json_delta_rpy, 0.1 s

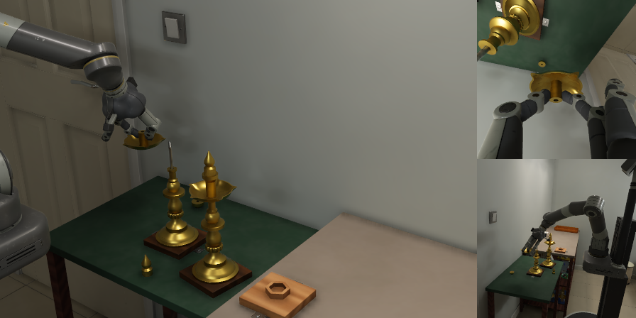R 592 74 282, 50 12 -86, -22 97 0, 16, tips 0 -22 175, 30 101 174, 0 18 177, -30 97 176. Base. Camera -630 -1249 1002, 71 57 -41, 62 -79 -3

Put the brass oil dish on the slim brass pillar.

{"arm": {"position": {"x": -3.9, "y": -11.6, "z": 18.6}, "rotation": {"roll": 0.1, "pitch": 0.0, "yaw": -3.0}, "grip": 0.01}}
